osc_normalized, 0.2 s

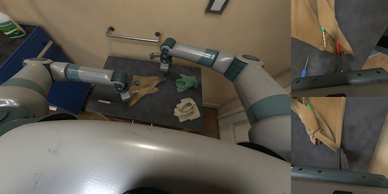R 603 -38 805, 1 0 -100, 100 -2 1, 2. L 385 180 776, 0 0 -100, -87 -50 0, 15. Base. Camera 115 10 1471, 41 6 -91, 15 -99 0

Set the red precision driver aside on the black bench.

[0.000, 0.000, 0.000, 0.000, 0.000, 0.000, 0.95, -0.044, 0.079, 0.004, -0.001, 0.009, 0.004, 0.84, 0.000, 0.000, 0.000]
